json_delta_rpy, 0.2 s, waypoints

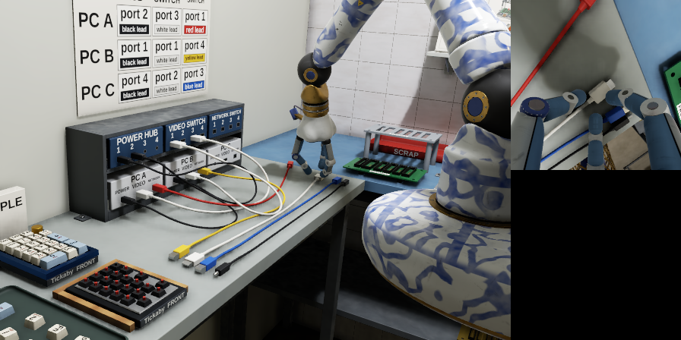R 459 -235 33, 0 -28 -96, -84 -52 15, 28, tips 0 -22 147, 19 11 147, -19 11 146. Base. Camera -35 862 383, 50 -82 -29, -84 -54 6

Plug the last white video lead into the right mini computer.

{"arm": {"position": {"x": -5.0, "y": -7.6, "z": -1.7}, "rotation": {"roll": 12.7, "pitch": 0.5, "yaw": 0.0}, "thumb": {"thumb_x": 0.0, "thumb_y": -0.2, "thumb_z": 0.1}, "index": {"index_x": 0.1, "index_y": 0.1, "index_z": 0.1}, "middle": {"middle_x": 0.0, "middle_y": 0.8, "middle_z": 0.4}}, "base": {"forward": -0.1, "left": 0.0, "turn_left": 0.0}}
